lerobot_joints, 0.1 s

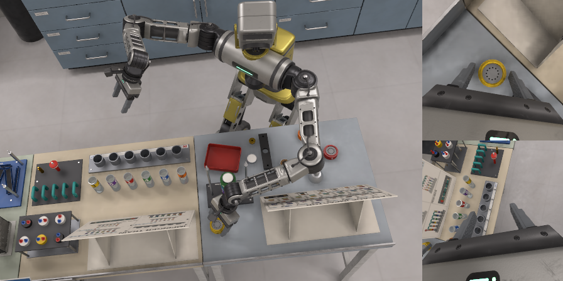R joints 111 56 -80 106 -105 102 69, 495 -301 297, 52 -24 -82, -41 -91 0, 74. L joints 88 39 -101 78 81 -55 -156, 609 210 25, 40 -13 -91, -31 -95 0, 74. Torso joints 310. Base. Camera 954 598 1625, -34 -34 -88, -59 80 -8
{"right_j1.pos": 111.1, "right_j2.pos": 56.0, "right_j3.pos": -80.4, "right_j4.pos": 106.0, "right_j5.pos": -105.0, "right_j6.pos": 102.2, "right_j7.pos": 68.6, "right_grip.pos": 67, "left_j1.pos": 88.2, "left_j2.pos": 39.4, "left_j3.pos": -100.6, "left_j4.pos": 77.7, "left_j5.pos": 80.7, "left_j6.pos": -55.2, "left_j7.pos": -155.5, "left_grip.pos": 68, "t1.pos": 310.1, "forward.pos": 0.0, "left.pos": 0.0, "turn_left.pos": 0.0}

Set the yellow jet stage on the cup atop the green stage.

{"right_j1.pos": 111.1, "right_j2.pos": 55.9, "right_j3.pos": -80.4, "right_j4.pos": 106.0, "right_j5.pos": -105.0, "right_j6.pos": 102.2, "right_j7.pos": 68.6, "right_grip.pos": 67, "left_j1.pos": 88.2, "left_j2.pos": 39.4, "left_j3.pos": -100.6, "left_j4.pos": 77.7, "left_j5.pos": 80.7, "left_j6.pos": -55.2, "left_j7.pos": -155.5, "left_grip.pos": 31, "t1.pos": 310.1, "forward.pos": 0.0, "left.pos": 0.0, "turn_left.pos": 0.0}
